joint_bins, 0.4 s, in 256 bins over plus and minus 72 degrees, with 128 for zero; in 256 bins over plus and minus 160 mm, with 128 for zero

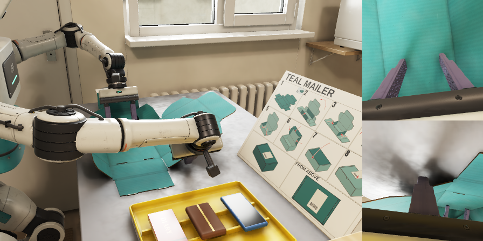R joints 88 46 -99 57 -39 69 -89, 602 -228 25, 11 71 -70, -99 8 -8, 0. L joints 101 28 -106 100 -73 58 -23, 450 5 18, 0 -38 -93, -100 -1 0, 71. Torso joints 221. Base. Camera 317 -999 500, 30 87 -39, 95 -32 0

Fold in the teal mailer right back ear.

133 147 125 165 121 115 141 0 127 127 128 127 128 128 128 141 130 128 128 128
